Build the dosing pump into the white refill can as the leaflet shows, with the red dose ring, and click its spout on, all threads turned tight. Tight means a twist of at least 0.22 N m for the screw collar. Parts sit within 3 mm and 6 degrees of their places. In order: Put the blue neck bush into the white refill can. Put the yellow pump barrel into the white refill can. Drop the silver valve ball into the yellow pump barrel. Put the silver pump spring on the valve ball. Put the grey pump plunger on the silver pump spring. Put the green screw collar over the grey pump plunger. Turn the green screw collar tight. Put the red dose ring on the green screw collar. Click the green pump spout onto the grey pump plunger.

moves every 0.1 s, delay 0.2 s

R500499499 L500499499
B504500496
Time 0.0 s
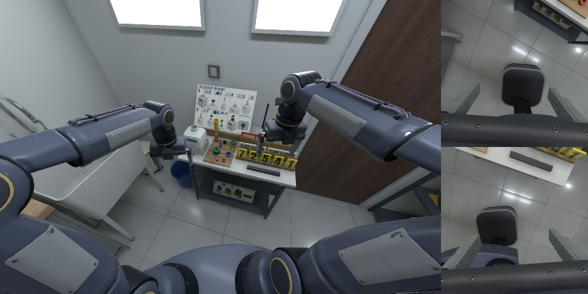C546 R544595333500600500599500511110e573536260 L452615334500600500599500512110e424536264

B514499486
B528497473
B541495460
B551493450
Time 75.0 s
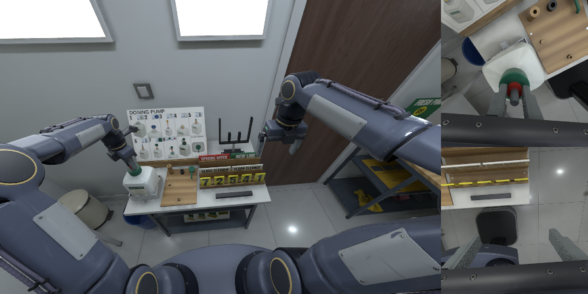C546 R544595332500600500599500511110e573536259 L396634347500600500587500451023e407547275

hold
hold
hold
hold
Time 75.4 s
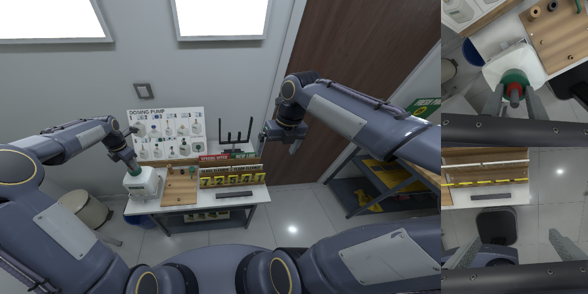C546 R544595332500600500599500511110e573536259 L396635347500600500587500451034e407547275

hold
L502489501500499500500
L504480505500499500515
L509484515500498501500
L516495524
L525507530499498500500
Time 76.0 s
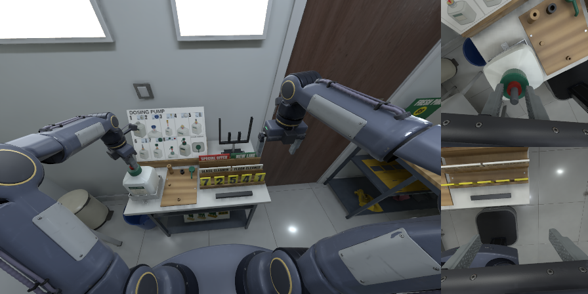C546 R544595332500600500599500511110e573536260 L397630349500600500588500452034e408547276

L531516530500497500500
L536523525500497500500
L538526520501497500500
L541529517501497500500
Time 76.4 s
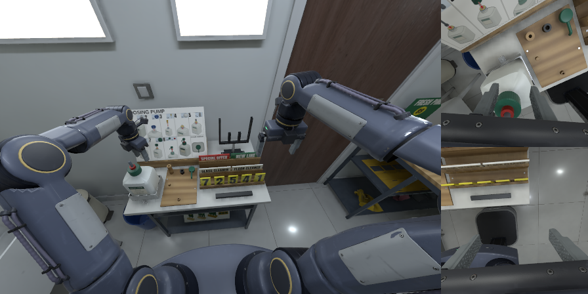C546 R544595332500600500599500511110e573536259 L408634361499600499589500455049e413552288

L541529514500497500500
L541529512500497500500
L541529512500496500500
L541529511501497500500
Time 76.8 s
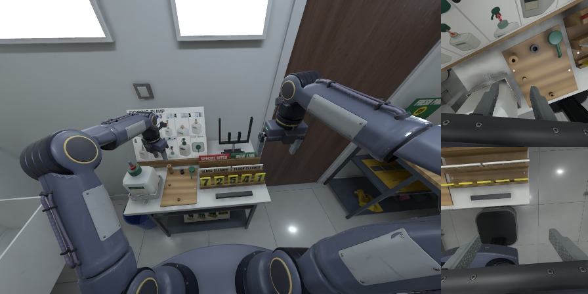C546 R544595332500600500599500511110e573536259 L425646369499600499591500459049e420558298

L542531511501497499500
L540532510500497499500
L536532509500497500500
L528529507
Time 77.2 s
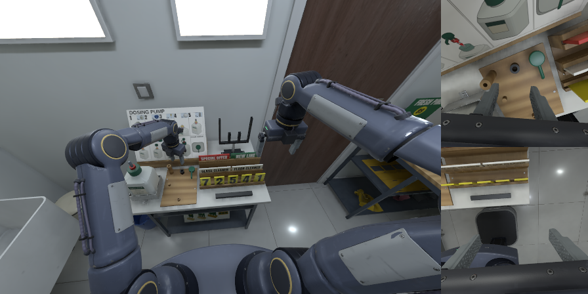C546 R544595332500600500599500511110e573536259 L442660374500600499593500464049e429566307

L519525505501498500500
L509514502
L503504500
hold
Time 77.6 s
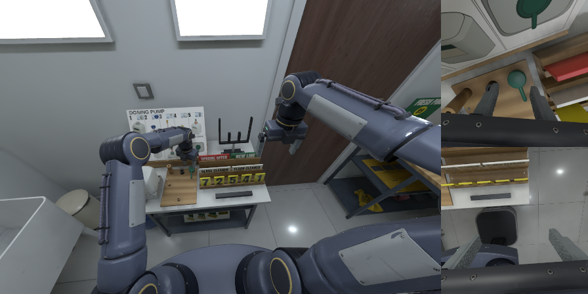C546 R544595332500600500599500511110e573536259 L453672377499600499594501467049e434572313

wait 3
L499498499
L498498499
hold
hold
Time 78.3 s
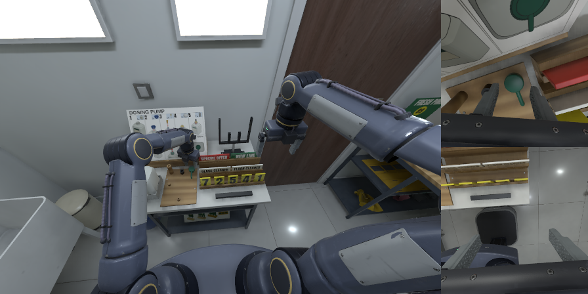C546 R544595332500600500599500511110e573536259 L453672377499600500594501467049e434572313

hold
L500513499
L500525499500500499500
L500524499
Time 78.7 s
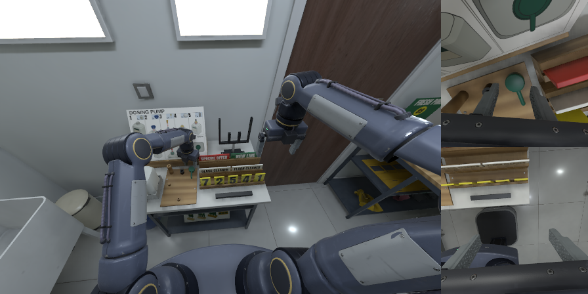C546 R544595332500600500599500511110e573536259 L453674377499600500594501467049e434573313

L500514499
L500506499
L500502499
hold
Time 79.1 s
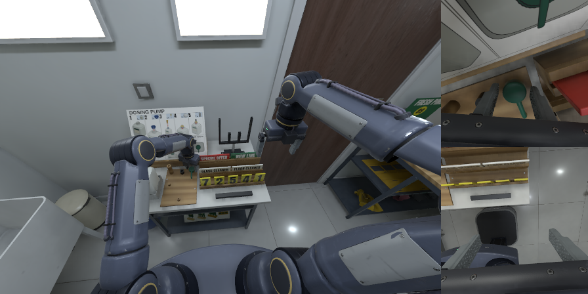C546 R544595332500600500599500511110e573536259 L453681377500600499594500467049e435577315

L500499499500500500460
L500499499500500500460
L500499499500500500460
hold
L499499499500500500460
L499499499501500500490
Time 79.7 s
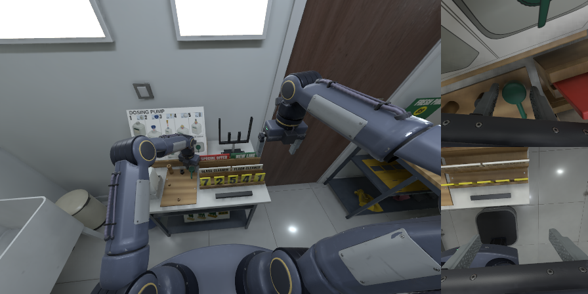C546 R544595332500600500599500511110e573536259 L453681377500600499594500467039e435577316

L499499499501500500490
L500499499500500500490
hold
hold
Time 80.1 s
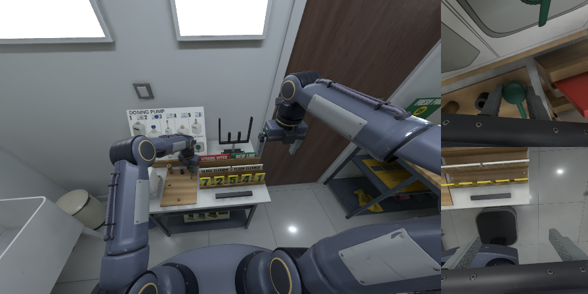C546 R544595332500600500599500511110e573536259 L453681377500600500594500467036e435577315

hold
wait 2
L499488499
L497475498
L491462494
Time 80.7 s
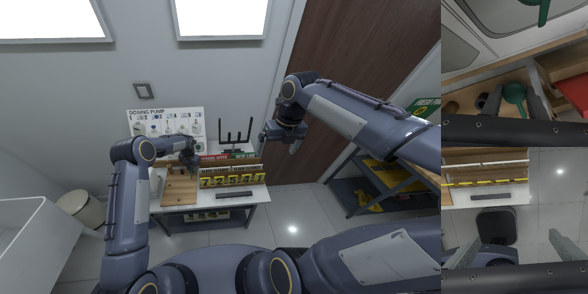C546 R544595332500600500599500511110e573536259 L453679377500600500594500467036e434576315

L482455489
L473453484
L468458482
L465460481500501500500
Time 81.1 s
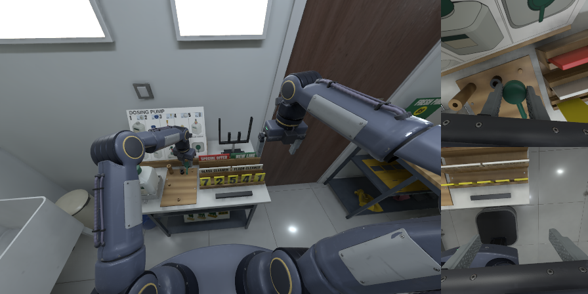C546 R544595332500600500599500511110e573536259 L446662373500600500594500467036e429564307

L464461480
L463462480
L463462480
L463463479
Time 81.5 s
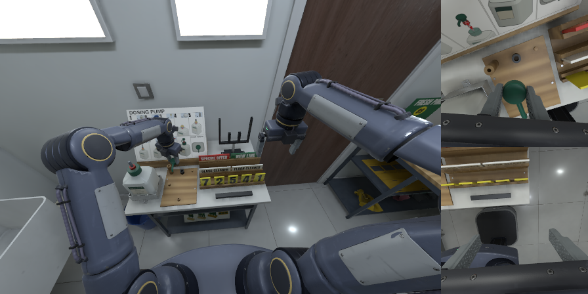C546 R544595332500600500599500511110e573536259 L431646365500600501594500466036e421554294

L463463480
L462463480
L462464480500501500500
L462464480
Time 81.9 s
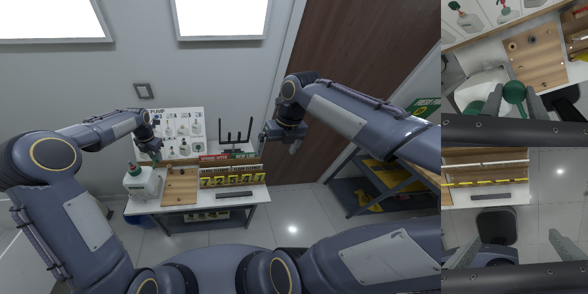C546 R544595332500600500599500511110e573536259 L415630357500600500594500466036e415547282

L462467480
L466477482
L473489486
L485501492
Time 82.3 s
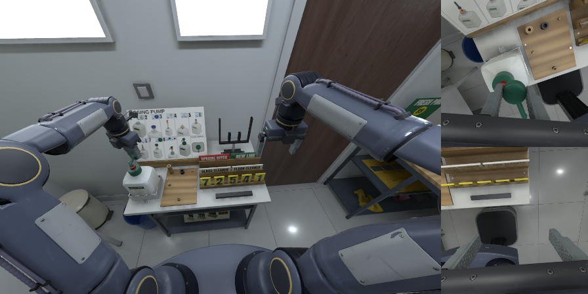C546 R544595332500600500599500511110e573536260 L400617349501600501594500465036e411544273

L494507496
L499506498
L500502499500500501500
hold
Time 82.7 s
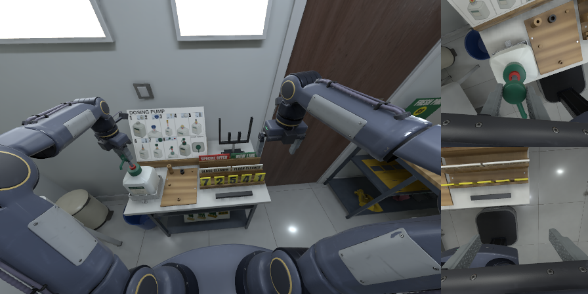C546 R544595332500600500599500511110e573536259 L396619347500600500594500465036e410544271

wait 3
L501499499
L502500499
hold
hold
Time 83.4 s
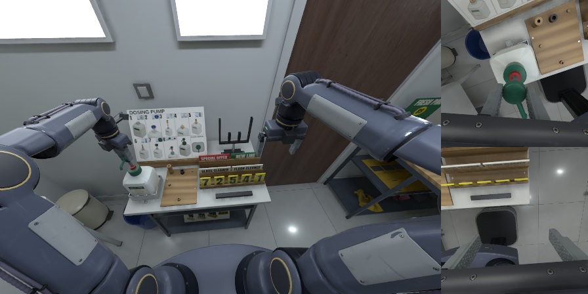C546 R544595332500600500599500511110e573536259 L396619347500600500594500465036e411544272

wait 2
L500501499
L500502498
L500503498
L500504499
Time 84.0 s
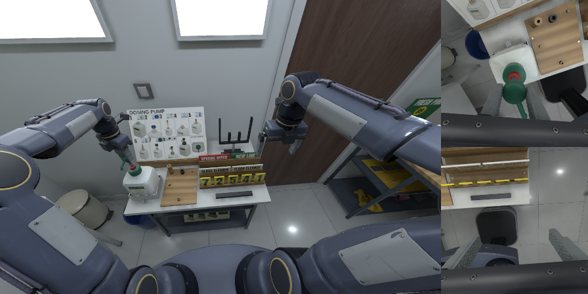C546 R544595332500600500599500511110e573536259 L396620347500600500594500465036e410544272

L500504499
L500504499
L500504499
L500504499
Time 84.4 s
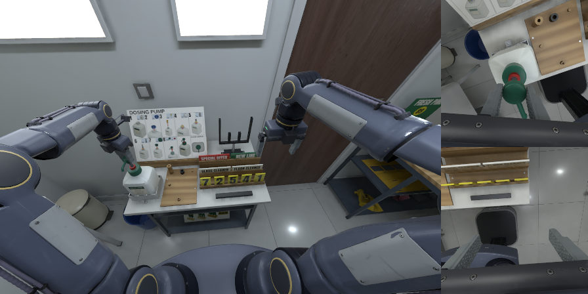C546 R544595332500600500599500511110e573536259 L396622347500600500594500465036e410544272

L500504499
hold
hold
L501500499
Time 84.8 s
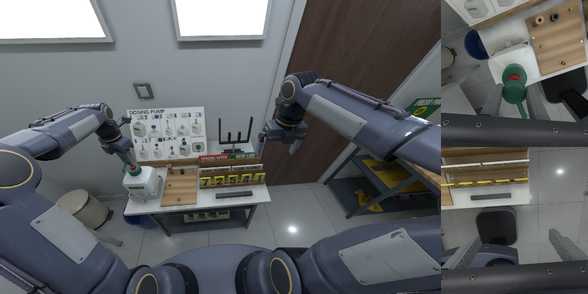C546 R544595332500600500599500511110e573536259 L396624347500600500594500465036e410545272

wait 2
L500502499
L500505499
L500508499
L500510499
L500513499
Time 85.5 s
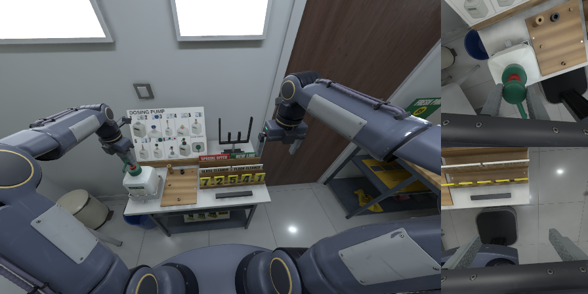C546 R544595333500600500599500511110e573536260 L396624348499600501594501465036e410545273

L500514498
L499515498
hold
hold
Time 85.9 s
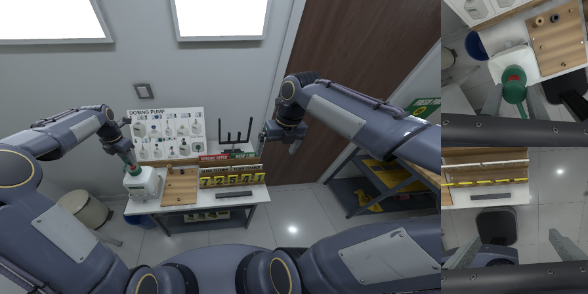C546 R544595333500600500599500511110e572536260 L396624348499600502594501465036e409545273

L499510498
L499506498
L499501498
L500497497
L500495497
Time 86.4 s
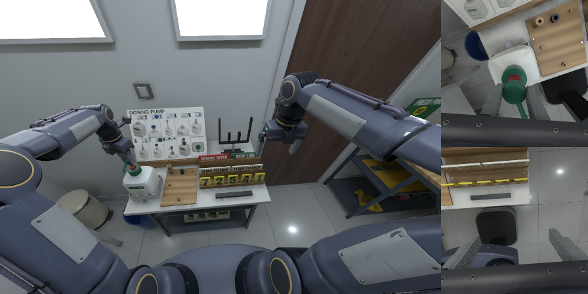C546 R544595333500600500599500511110e573536260 L396624348500600501594500465036e410545273

L500494498
hold
L500498499
hold
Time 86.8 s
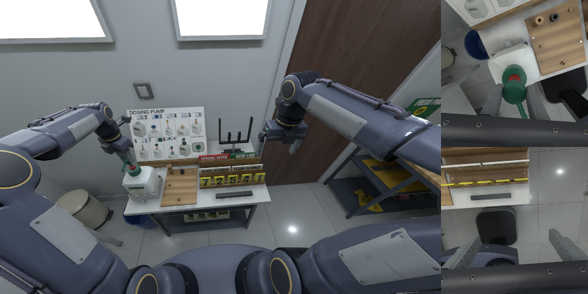C546 R544595332500600500599500511110e573536259 L396623347500600500594500465036e410544272

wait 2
L501500499
L501501499
L500502499
L500502499500500500516
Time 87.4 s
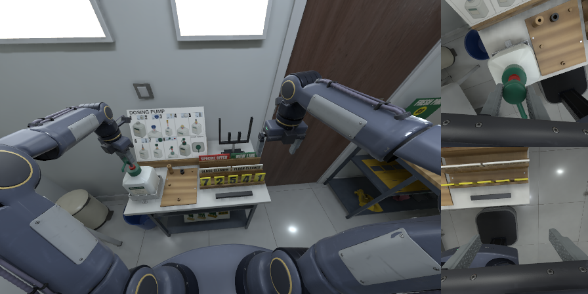C546 R544595332500600500599500511110e573536259 L396623347500600500594500465036e410544272

hold
hold
hold
hold
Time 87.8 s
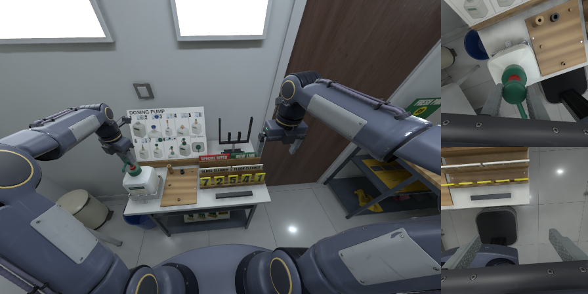C546 R544595332500600500599500511110e573536259 L396624347500600500594500465036e410545272

hold
L500498499
L500489499
L501477497500500500540
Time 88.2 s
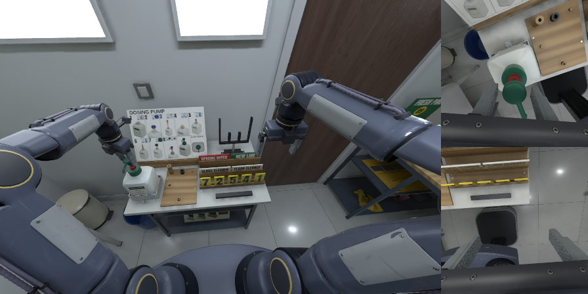C546 R544595332500600500599500511110e573536259 L396623347500600500594500465052e410545272

L501467491500501500540
L502462485500501500540
L502462480500500500530
L502464478
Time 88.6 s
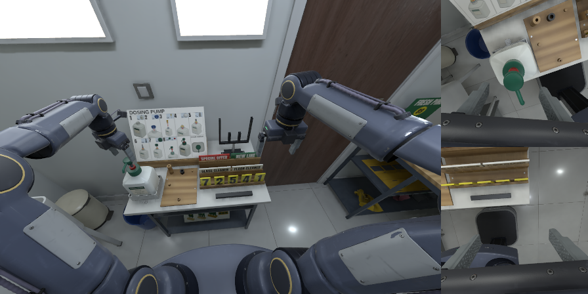C546 R544595332500600500599500511110e573536259 L396611344500600500593500464094e411542268

L502473481
L502480485
L501490492
hold
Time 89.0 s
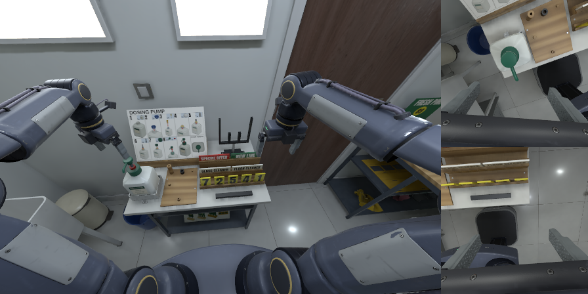C546 R544595332500600500599500511110e573536260 L397599337500600500594500465110e413539260

L500500499
hold
hold
hold
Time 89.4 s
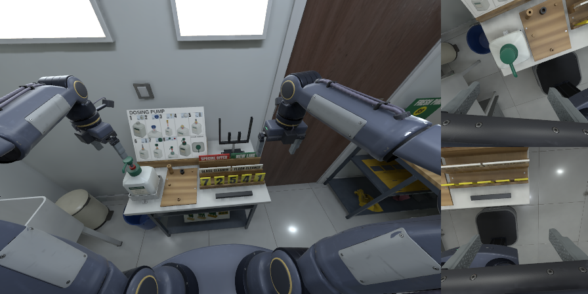C546 R544595333500600500599500511110e573536260 L397599336500600500594500465110e413539259

hold
L501499499
hold
hold
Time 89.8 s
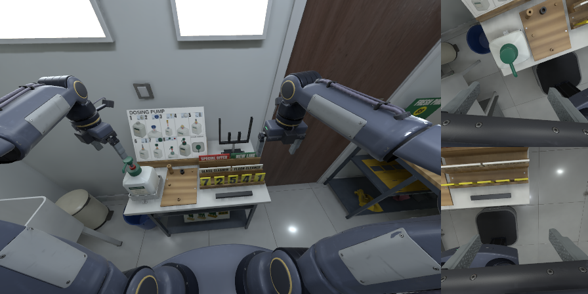C546 R544595332500600500599500511110e573536260 L397599336500600500594500465110e413539259

hold
hold
hold
hold
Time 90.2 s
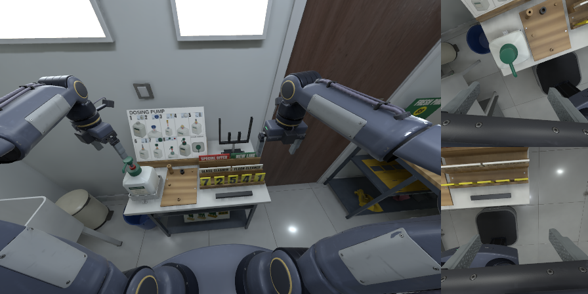C546 R544595332500600500599500511110e573536260 L397599336500600500594500465110e413539259

done
